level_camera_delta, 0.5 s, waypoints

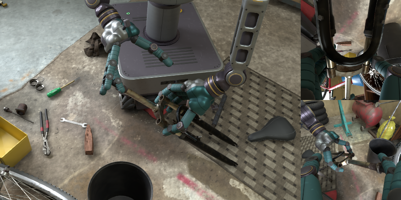R 35 902 895, 56 46 -69, -79 5 -61, 202, tips 0 -119 232, 37 164 206, 0 111 236, -37 166 205. L 145 1100 843, -65 76 -3, 4 -1 -100, 111, tips 0 75 232, 37 -62 234, 0 -64 234, -37 -72 234. Camera 1402, 5 76 65, 100 -7 0

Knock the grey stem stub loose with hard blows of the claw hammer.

R494510505505495514500i500500500m500522490r500488510 L501495500502501501485t500479499i500506500m500508500r500512500
